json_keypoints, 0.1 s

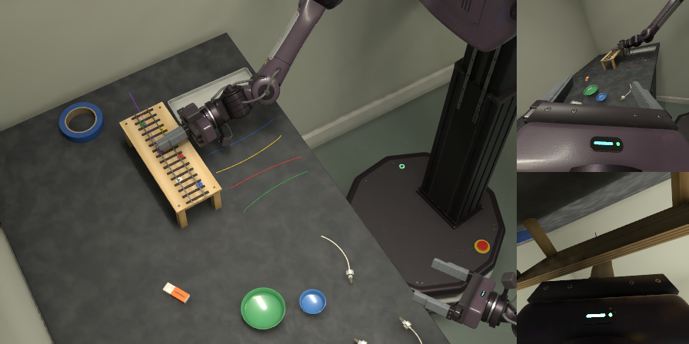R 695 -304 962, 99 -10 -10, 12 95 28, 0. L 477 367 1065, 41 -91 -7, -84 -35 -41, 110. Base. Camera 1132 741 2604, -30 -44 -85, -80 60 -3
{"right": {"points": [575.6, -292.6, 973.6, 693.3, -313.6, 959.1, 695.7, -294.5, 964.7]}, "left": {"points": [427.4, 476.3, 1073.0, 421.9, 344.6, 1037.9, 531.2, 389.8, 1091.7]}, "base": [0.0, 0.0, 0.000]}

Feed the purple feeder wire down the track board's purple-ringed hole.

{"right": {"points": [575.7, -292.5, 973.5, 692.5, -320.2, 957.1, 696.6, -287.8, 966.7]}, "left": {"points": [427.3, 476.3, 1073.0, 421.8, 344.5, 1037.9, 531.2, 389.8, 1091.7]}}
